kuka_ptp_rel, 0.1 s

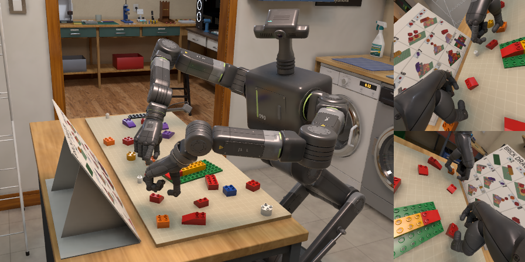R joints 122 29 -117 96 -90 39 -149, 571 -47 57, 0 0 -100, 77 64 0, 15, tips 17 26 106, 17 69 107, 6 43 74, -10 40 66, -21 39 60. L joints 100 35 -86 69 103 -60 -25, 648 147 56, 0 -1 -100, -57 83 0, 16, tips 17 -25 107, 17 -69 108, 6 -43 74, -10 -40 66, -21 -39 60. Torso joints 180. Base. Camera 1183 1042 642, -55 -76 -35, -82 57 4

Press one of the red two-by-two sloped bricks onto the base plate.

R: PTP_REL {A1 -0.10, A2 0.02, A3 -0.02, A4 -0.06, A5 -0.03, A6 -0.06, A7 -0.07}
R: GRIP(15.1)
L: PTP_REL {A1 -0.01, A2 -0.05, A3 -0.02, A4 0.08, A5 -0.07, A6 0.05, A7 0.15}
L: GRIP(15.7)
